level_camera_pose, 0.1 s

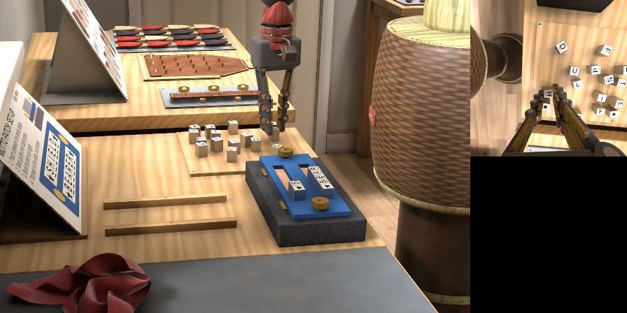R 87 516 1535, 1 100 0, -95 1 -32, 18. Camera 555, 1 36 93, 100 -1 0
R522629634501600500405501468018

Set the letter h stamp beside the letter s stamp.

R521625634501600500405501468013
